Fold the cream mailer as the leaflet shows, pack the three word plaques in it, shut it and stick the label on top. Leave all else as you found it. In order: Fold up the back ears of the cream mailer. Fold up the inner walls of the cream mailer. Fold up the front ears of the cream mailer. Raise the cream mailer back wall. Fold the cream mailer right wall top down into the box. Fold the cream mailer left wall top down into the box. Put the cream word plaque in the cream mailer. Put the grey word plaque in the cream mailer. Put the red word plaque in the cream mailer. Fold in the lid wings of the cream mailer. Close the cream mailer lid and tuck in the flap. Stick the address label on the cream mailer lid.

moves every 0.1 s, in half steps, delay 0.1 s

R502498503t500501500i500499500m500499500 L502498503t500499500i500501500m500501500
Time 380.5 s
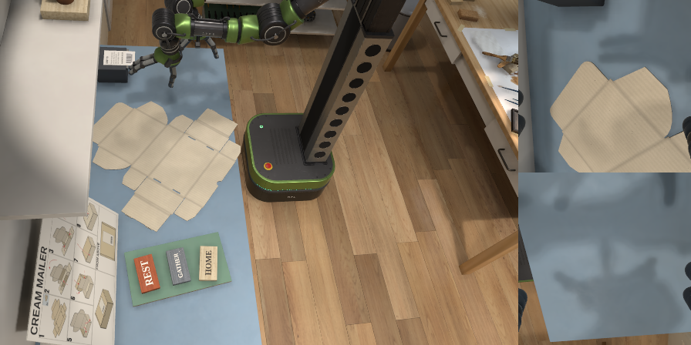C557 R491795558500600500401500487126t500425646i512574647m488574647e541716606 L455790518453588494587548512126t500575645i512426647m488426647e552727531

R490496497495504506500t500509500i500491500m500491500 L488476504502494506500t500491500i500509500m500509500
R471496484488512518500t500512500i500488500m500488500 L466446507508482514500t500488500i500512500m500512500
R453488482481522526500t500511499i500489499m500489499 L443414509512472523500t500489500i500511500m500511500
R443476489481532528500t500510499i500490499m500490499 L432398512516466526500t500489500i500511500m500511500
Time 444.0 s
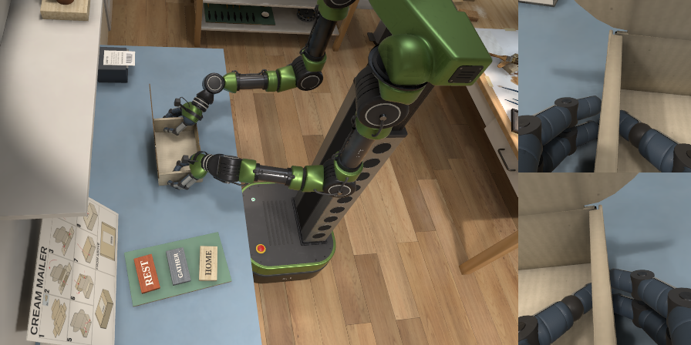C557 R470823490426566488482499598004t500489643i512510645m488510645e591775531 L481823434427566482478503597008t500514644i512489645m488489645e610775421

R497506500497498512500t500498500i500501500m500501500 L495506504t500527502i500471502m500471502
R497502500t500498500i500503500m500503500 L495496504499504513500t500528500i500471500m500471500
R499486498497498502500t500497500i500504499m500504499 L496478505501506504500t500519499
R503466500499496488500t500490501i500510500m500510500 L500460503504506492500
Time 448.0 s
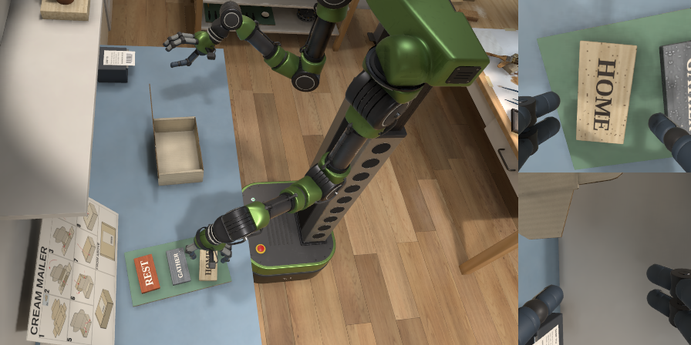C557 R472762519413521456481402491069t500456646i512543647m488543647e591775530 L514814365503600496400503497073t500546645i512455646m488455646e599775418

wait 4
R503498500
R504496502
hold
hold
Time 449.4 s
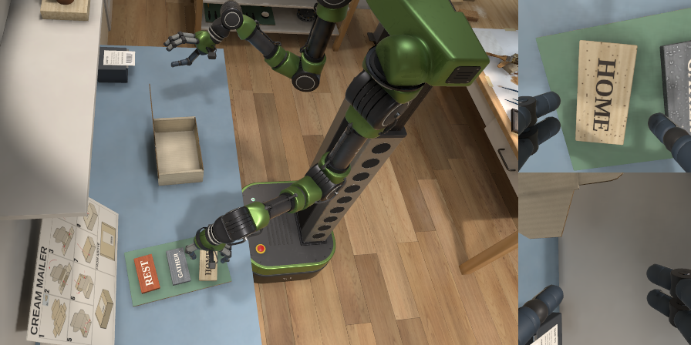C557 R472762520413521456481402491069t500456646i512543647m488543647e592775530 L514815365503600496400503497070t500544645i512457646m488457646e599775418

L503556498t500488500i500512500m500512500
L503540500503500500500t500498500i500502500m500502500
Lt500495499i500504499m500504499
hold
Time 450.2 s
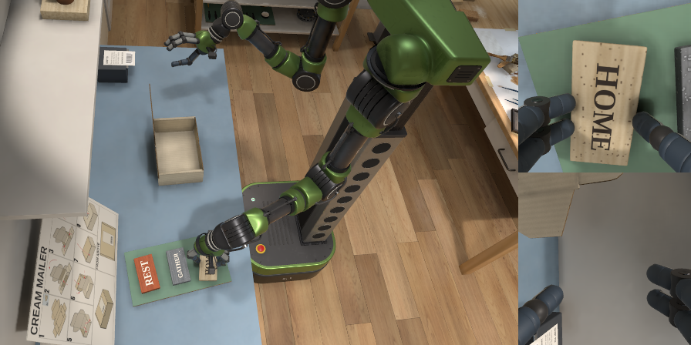C557 R472762520413521456481402491069t500456646i512543647m488543647e592775530 L515822365503600499400503497047t500532645i512468645m488468646e599775417

L504492502500500500500
L504464502497500500500
L502426503490500500500
L500398507484504502500t500496499i500503500m500504500
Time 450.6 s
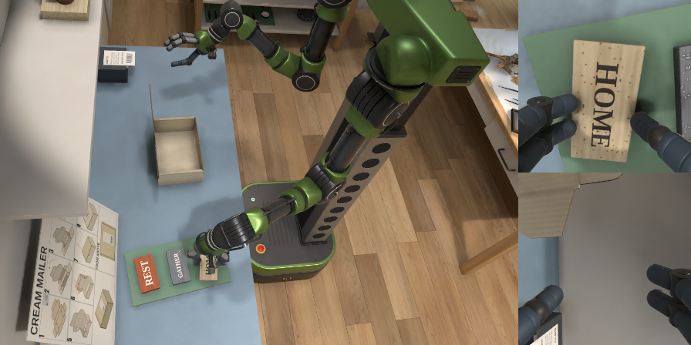C557 R472762520413521456481402491069t500456646i512543647m488543647e592775530 L515820365503600499400503497041t500529645i512471646m488470646e599775418

L496408522484518502500t500496500i500504500m500505500
L492440537490532503500t500500501i500501501m500502501
L490470534494530502500t500500501
Lt500496500i500503500m500503500
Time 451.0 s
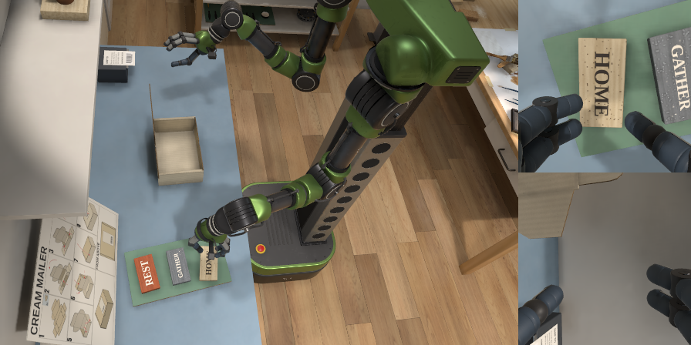C557 R472762520413521456481402491069t500456646i512543647m488543647e592775530 L514807368501600491400502507035t500526645i512473646m488474646e600775418

L497496510t500499500i500501500m500502500
Lt500501500m500500499
Lm500499500
L503500500t500506500i500495500m500494500
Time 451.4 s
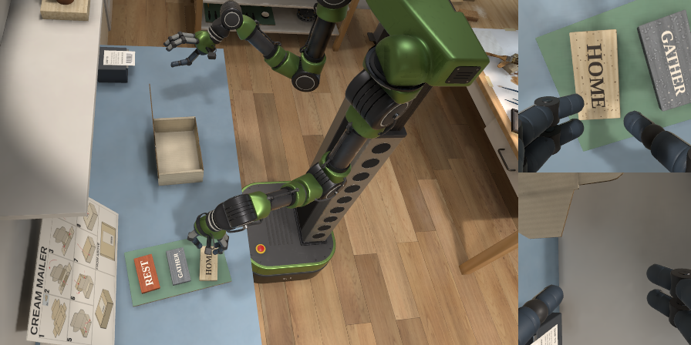C557 R472762520413521456481402491069t500456646i512543647m488543647e592775530 L513806370500599490401502512033t500525645i512475646m488475646e600775418

L503504498500496500500t500514500i500487500m500487500
L505510494503494500500t500519500i500482500m500482500
L506514491504492499500
L507516490504492499500t500508500
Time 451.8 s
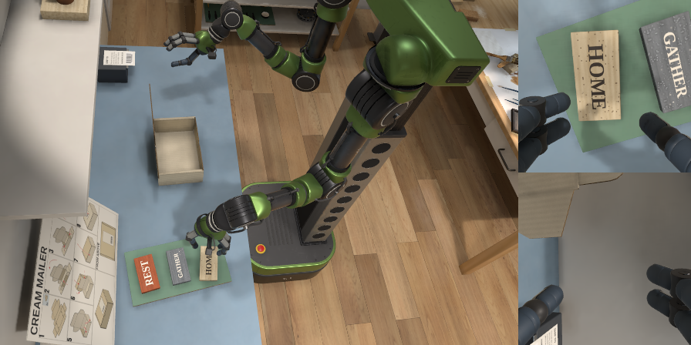C557 R472762520413521456481402491069t500456646i512543647m488543647e592775530 L513807370501600491401502510063t500541645i512461647m488461647e600775419

L506518491504490499500m500496500
L506518491503490500500
L506516491503490500500
L506516491503492500500
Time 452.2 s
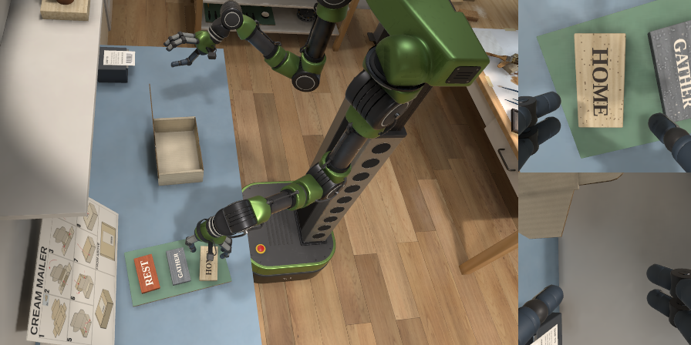C557 R472762520413521456481402491069t500456646i512543647m488543647e592775530 L514810368501600493400502505073t500545645i512456646m488456646e600775418

L507516490504492499500
L507518490504490499500
L506516491504490499500
L506520491504490499500t500499500i500501500m500501500
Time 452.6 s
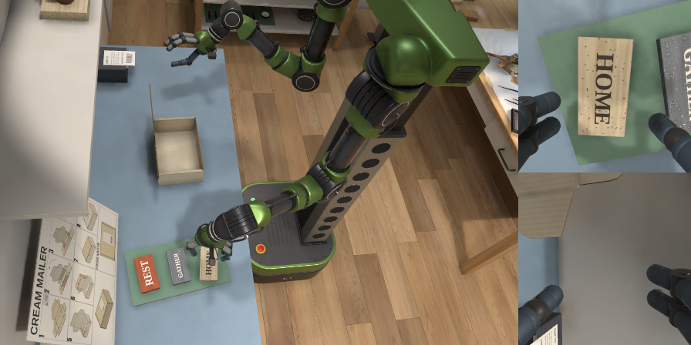C557 R472762520413521456481402491069t500456646i512543647m488543647e592775530 L515813366502600495400502500073t500545645i512456646m488456646e600775418

L504530492504494499500
L504542495506496501500
L503552498m500501500
L503554498503498500500
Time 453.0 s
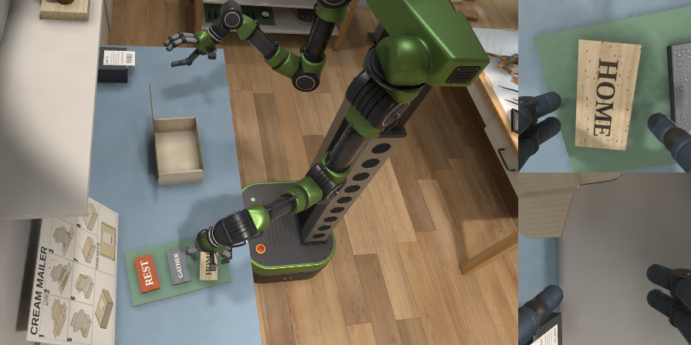C557 R472762520413521456481402491069t500456646i512543647m488543647e592775530 L515818365502600498400502497072t500545645i512457646m488456646e600775418

L503540500
hold
hold
Lt500495500i500505500m500505500
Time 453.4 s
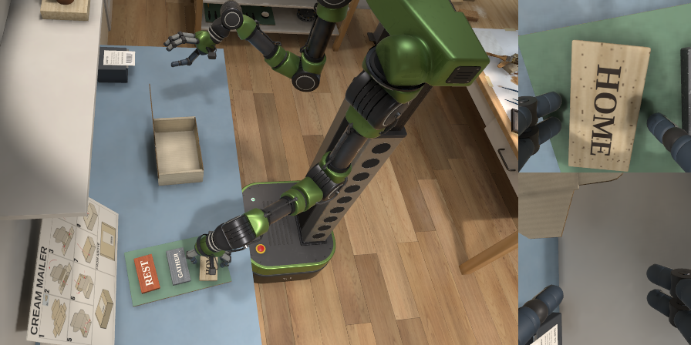C557 R472762520413521456481402491069t500456646i512543647m488543647e592775530 L515824365502600499400502496071t500544645i512457646m488457646e600775418

Lt500487500i500512500m500512500
Li500512500m500512500
Lt500488500i500512500m500512500
Lt500499500i500501500m500501500
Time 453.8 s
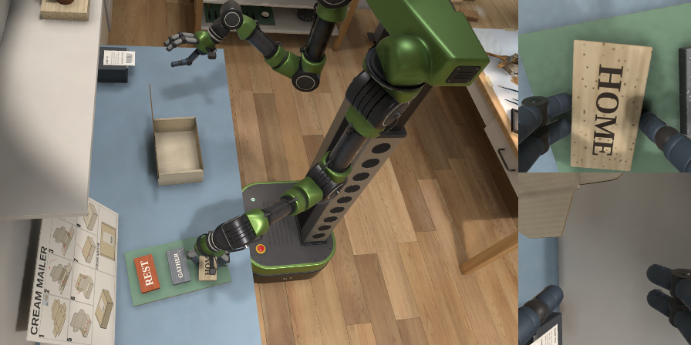C557 R472762520413521456481402491069t500456646i512543647m488543647e592775530 L515824365501600499400501496053t500536645i512467646m488467647e600775418

Lt500496500i500501500m500501500
Lt500492499i500503499m500503499
Lt500490499i500505499m500505499
hold
Lt500490499i500506499m500506499
hold
Lm500507499
Li500507499
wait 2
L506478501
L504450502496500498500
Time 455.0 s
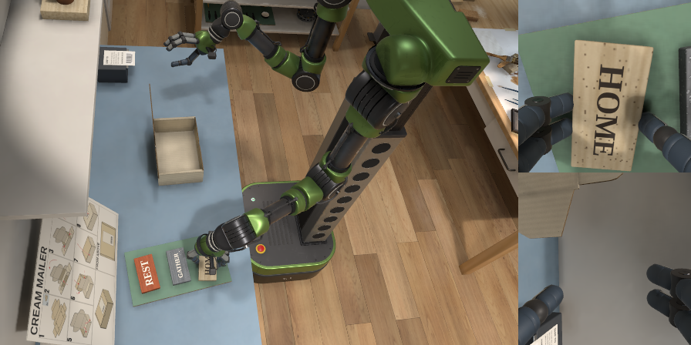C557 R472762520413521456481402491069t500456646i512543647m488543647e592775530 L515824365501600499400501496051t500536645i512468646m488468647e600775418

L502412503489502498500
L499394508483506500500
L495410521484518499500
L490442537488532501500
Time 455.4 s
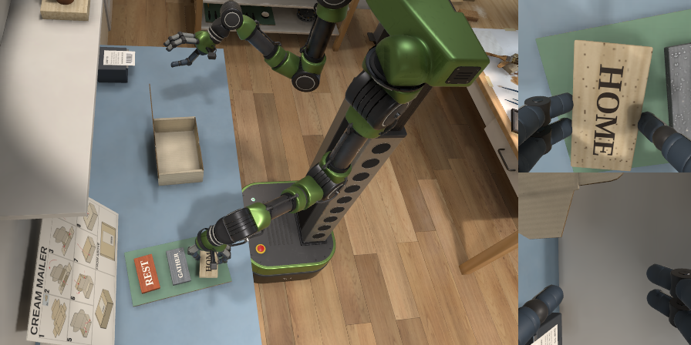C557 R472762519413521456481402491069t500456646i512543647m488543647e592775530 L515814365502600495400502497051t500535645i512468646m488468647e600775418

L485470548496542501500
L483484552498548501500
L483486552498550501500
L482488550498550501500
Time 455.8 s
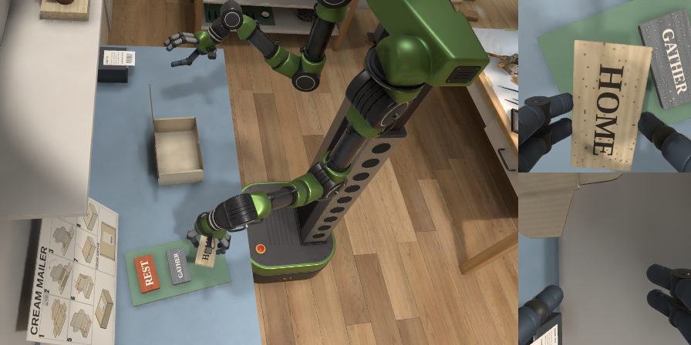C557 R472762520413521456481402491069t500456646i512543647m488543647e592775530 L513806372500599490401502516051t500535645i512468646m488468647e600775419

L483488552498550501500
L483488552500550503500
L481488553500550503500
L481488553500550503500
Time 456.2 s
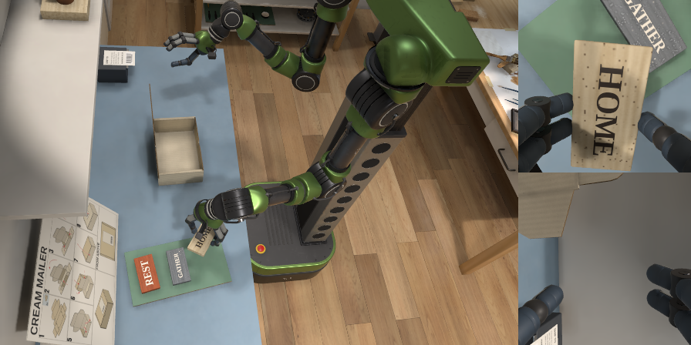C557 R472762520413521456481402491069t500456646i512543647m488543647e592775530 L510805380497599489409502542051t500535645i512468646m488468647e600775419

L483488552498550501500
L483488552498550501500
L483490552498550501500
L483490552500550503500
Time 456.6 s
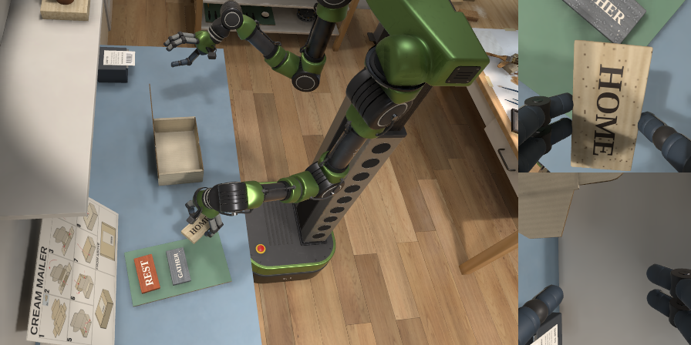C557 R472762520413521456481402491069t500456646i512543647m488543647e592775530 L507803388493599489424501565051t500535645i512468646m488468647e598775418

L483490552500550503500
L483488552500550503500
L483488552498550501500
L483488552498550501500
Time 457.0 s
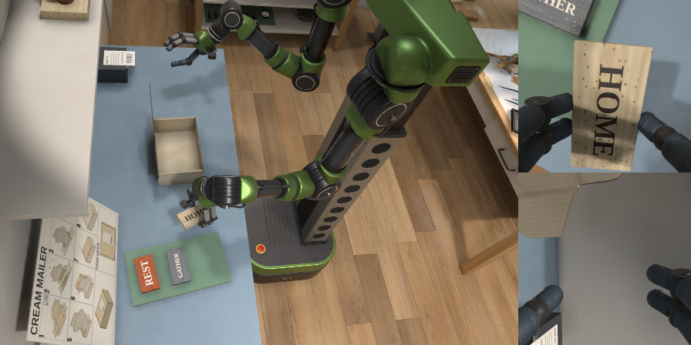C557 R472762520413521456481402491069t500456646i512543647m488543647e592775530 L504801396489599491445501583051t500535645i512468646m488468647e595775417

L482488550498550501500
L480488554498548501500
L478490575500538500500
L474492598500526500500
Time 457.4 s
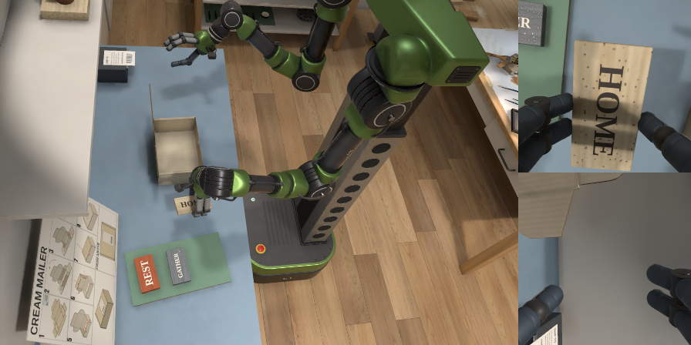C557 R472762520413521456481402491069t500456646i512543647m488543647e592775530 L501800404486599493469502595051t500535645i512468646m488468647e591774417

L472496619
L470498633
L470498640
L470498643501500502500
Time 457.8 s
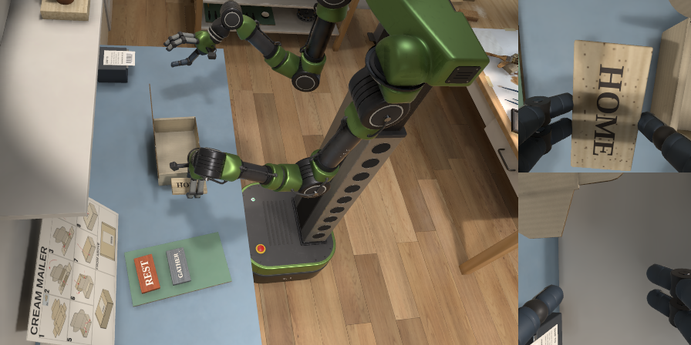C557 R472762520413521456481402491069t500456646i512543647m488543647e592775530 L496799421486599494480503598051t500535645i512468646m488468647e588774419

L470498643
L468500641
L466512638
L466526631502500499500
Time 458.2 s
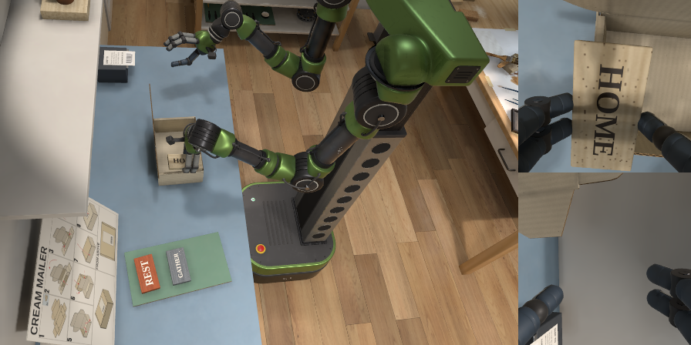C557 R472762520413521456481402491069t500456646i512543647m488543647e592775530 L491799443486599494480503598051t500535645i512468646m488468647e584773423

L471556607504500495500
L474582580503500490500
L484604546503500488500
L491610521505500489500
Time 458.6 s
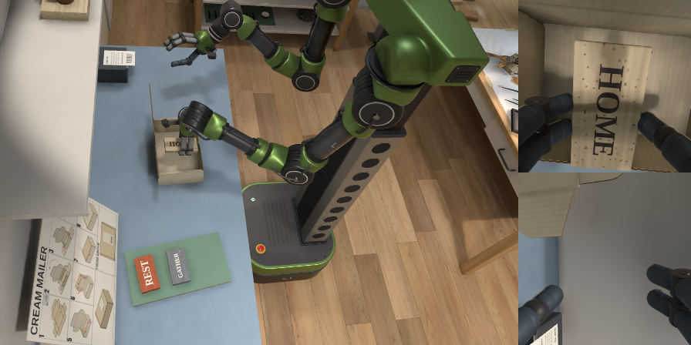C557 R472762520413521456481402491069t500456646i512543647m488543647e592775530 L486806462488599495480503598051t500535645i512468646m488468647e578771427

L499594506504500492500
L502568499
L503540498
hold
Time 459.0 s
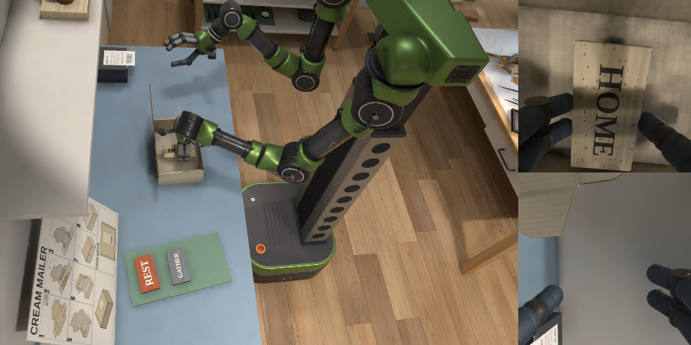C557 R472762520413521456481402491069t500456646i512543647m488543647e592775530 L485822465494600496480502598051t500535645i512468646m488468647e576770428

hold
hold
hold
hold
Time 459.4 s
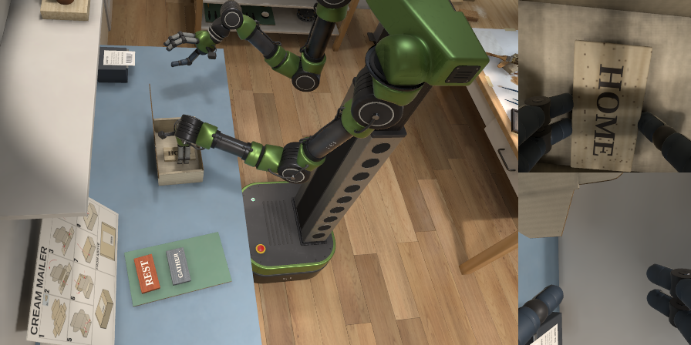C557 R472762520413521456481402491069t500456646i512543647m488543647e592775530 L485824464494600497480502598051t500535645i512468647m488468647e576771428

hold
hold
L503498498
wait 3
Lt500493499i500505499m500505499
Lt500498500i500502500m500502500
Lt500501500i500499500m500499500
Lt500502500i500498500m500498500
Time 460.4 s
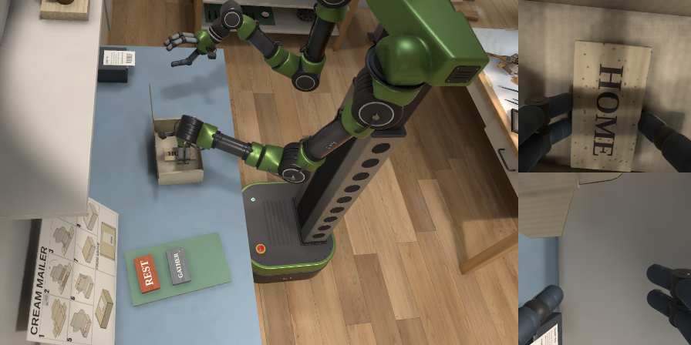C557 R472762520413521456481402491069t500456646i512543647m488543647e592775530 L485824464494600497480502598051t500536645i512467647m488467647e576771428

Lt500503500i500497500m500497500
Lt500504500i500496500m500496500
Lt500508500i500490500m500490500
hold
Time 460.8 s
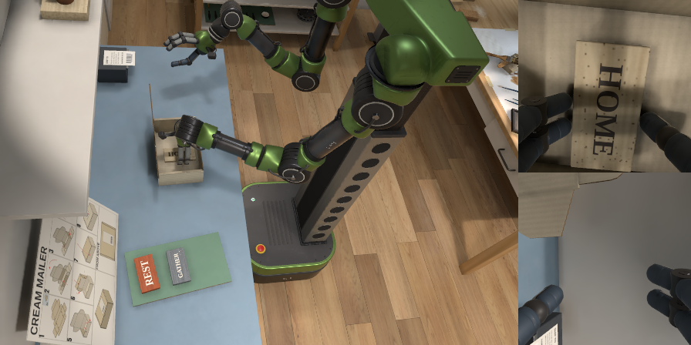C557 R472762520413521456481402491069t500456646i512543647m488543647e592775530 L485824464494600497480502598058t500539646i512464647m488464647e576771428

hold
hold
L502492499
L502454499498500504500
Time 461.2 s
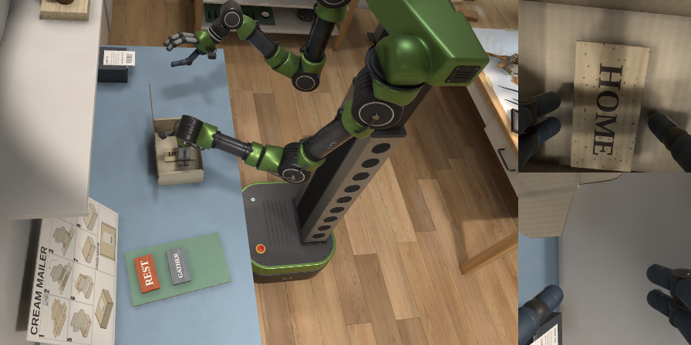C557 R472762520413521456481402491069t500456646i512543647m488543647e592775530 L485824464494600497480502598072t500545646i512456647m488456647e576771428

L503414498499500508500
L505382489498500511500
L511376475498500511500t500504500i500496500m500496500
L517390446497500510500t500513500i500487500m500487500
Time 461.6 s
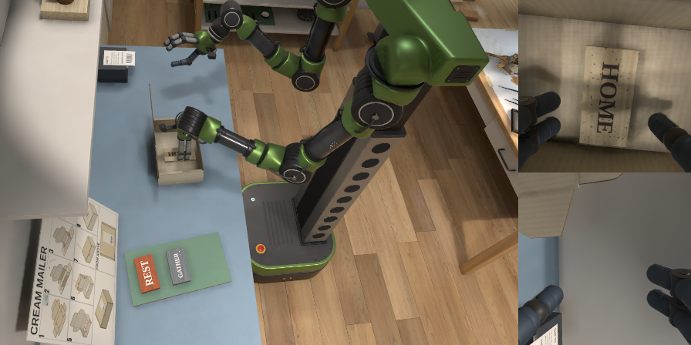C557 R472762520413521456481402491069t500456646i512543647m488543647e592775530 L485812463489599496480502598073t500545646i512456647m488456647e577771428

L524414416499500508500t500520500i500480500m500480500
L529446390t500523500i500478500m500477500
L532474373i500484499
L535492364
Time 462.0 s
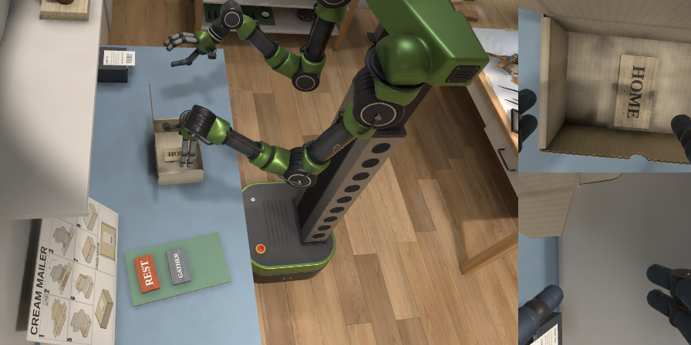C557 R472762520413521456481402491069t500456646i512543647m488543647e592775530 L488799451485599496480501598120t500569646i512433647m488432647e580772425

L537498363
L537500363497500500500i500499500
L537500363
L537502363
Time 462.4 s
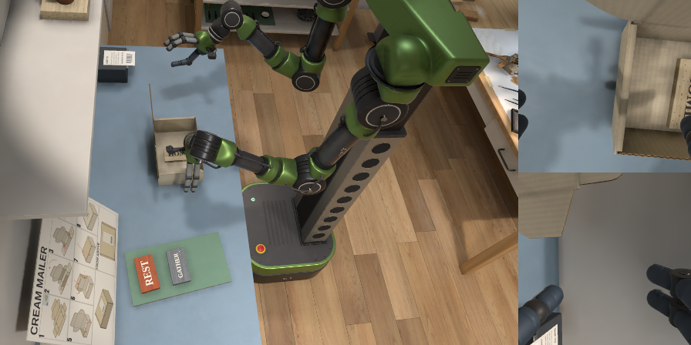C557 R472762520413521456481402491069t500456646i512543647m488543647e592775530 L493798429485599496480501598126t500573646i512428646m488428647e585773420

L534504362
L524508362499498498500
L511514361500496497500
L497518362499492496500
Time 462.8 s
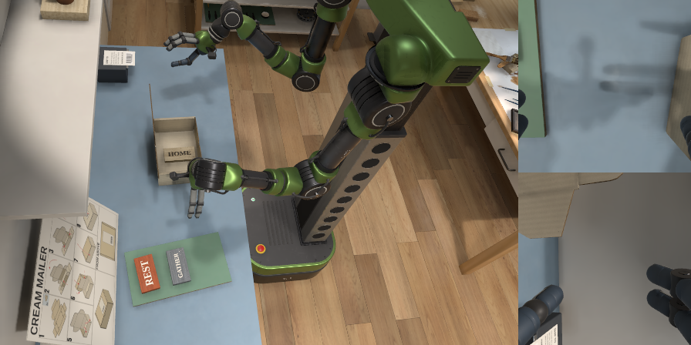C557 R472762520413521456481402491069t500456646i512543647m488543647e592775530 L498799407485599495480502598126t500573646i512428646m488428647e587774417

L489522362501492494500
L486522360501490494500
L486524360501492494500
L486524360499490496500
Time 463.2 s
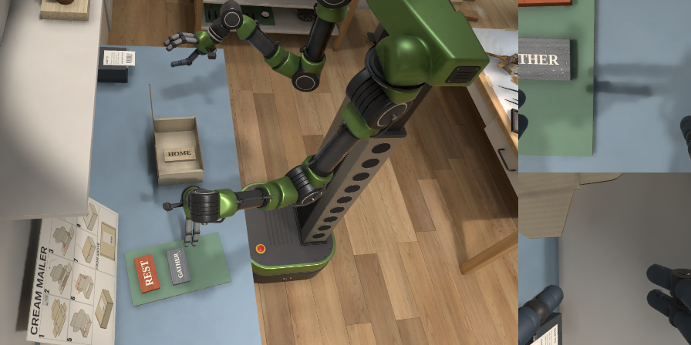C557 R472762520413521456481402491069t500456646i512543647m488543647e592775530 L495803385488599496476501597126t500573646i512428646m488428647e581772410

L486528367500492493500
L489544389500492490500
L492562417502494486500
L495554452502496489500
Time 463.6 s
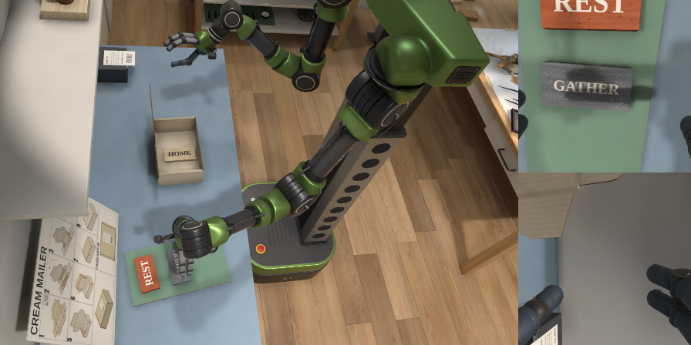C557 R472762520413521456481402491069t500456646i512543647m488543647e592775530 L493809365493600496472501596126t500573646i512428646m488428647e573767400

hold
hold
hold
hold
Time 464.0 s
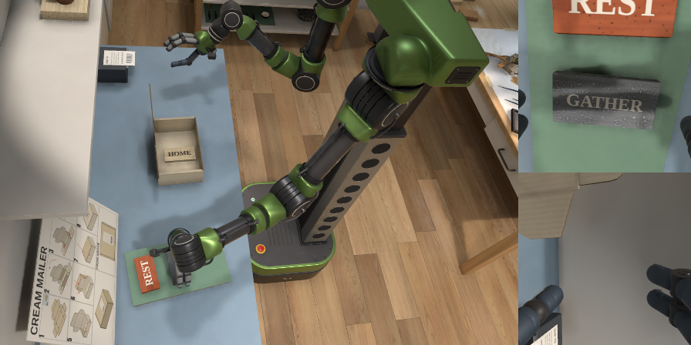C557 R472762519413521456481402491069t500456646i512543647m488543647e592775530 L492814361497600497471502596126t500573646i512428646m488428647e569765396

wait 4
L500498503
hold
hold
hold
L503520500502500496500t500499500i500501500
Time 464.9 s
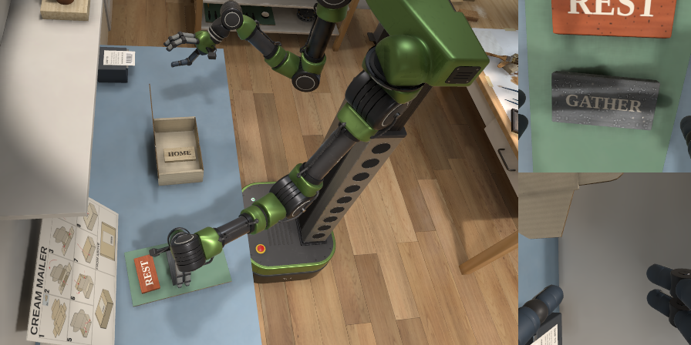C557 R472762520413521456481402491069t500456646i512543647m488543647e592775530 L492814361497600497470502596126t500573646i512428646m488428647e569765396

L502542499503500493500t500496501i500504501m500502501
L502556499t500499500i500501500m500502500
L502556499t500498501i500502501m500502501
L503538500t500501499i500499499m500500499
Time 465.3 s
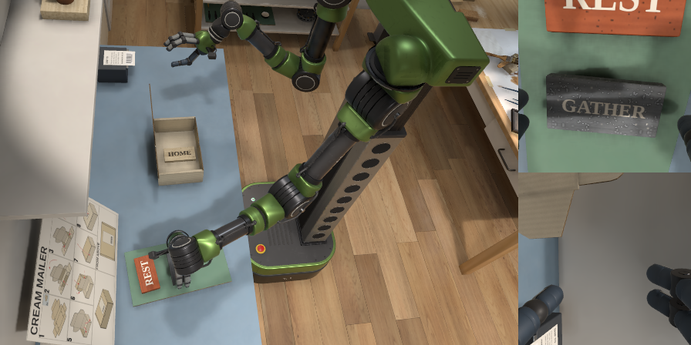C557 R472762520413521456481402491069t500456646i512543647m488543647e592775530 L492819361499600498470502596124t500571646i512430647m488429647e568764395

L503520500
hold
Lt500496500i500504500m500503500
Lt500488500i500513500m500512500
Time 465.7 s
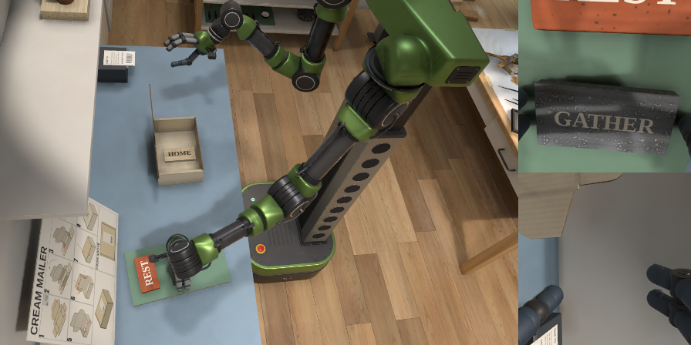C557 R472762520413521456481402491069t500456646i512543647m488543647e592775530 L492824360500600498471502596125t500572645i512429646m488430647e568764395

L501500502t500487500i500513500m500512500
Lt500487500i500512500m500511499
Lt500498501i500501501m500499500
Lt500495502i500504501m500502501
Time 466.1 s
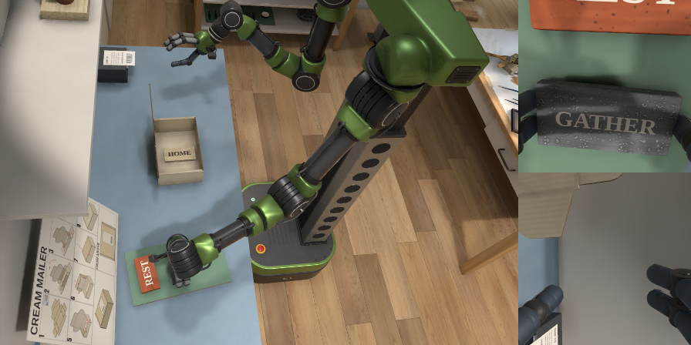C557 R472762520413521456481402491069t500456646i512543647m488543647e592775530 L492824361499600498471502596106t500563644i512440646m488440646e568764395

Lt500491503i500507502m500505502
Lt500489502i500509501m500508501
Lm500507501
Li500509501m500507501
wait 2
L503478500
